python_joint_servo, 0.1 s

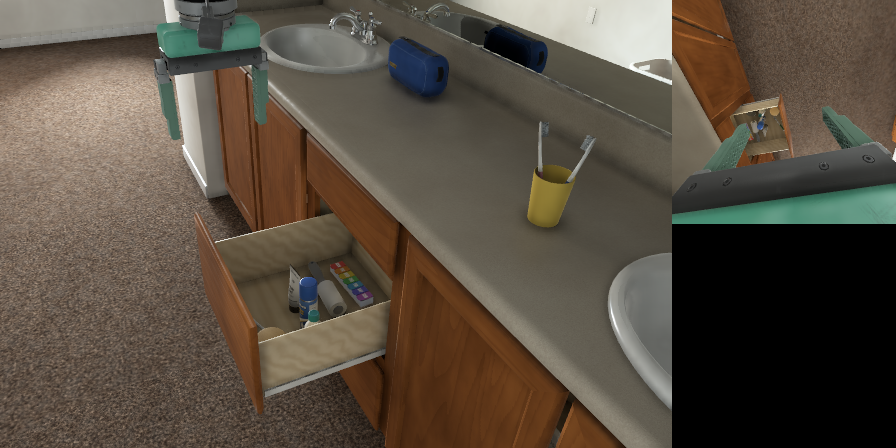R joints 40 101 -83 90 101 -97 52, 533 51 785, 0 0 -100, 0 -100 0, 102. Torso joints 273. Base. Camera 1195 -116 1085, -73 38 -56, 45 90 2
arm.servo_j([0.691, 1.765, -1.455, 1.569, 1.765, -1.685, 0.900])
arm.gripper.move(0.102)
torso.move(0.273)
base.move(0.000, 0.000, 0.000)

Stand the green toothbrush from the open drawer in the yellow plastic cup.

arm.servo_j([0.729, 1.718, -1.480, 1.728, 1.730, -1.637, 0.995])
arm.gripper.move(0.099)
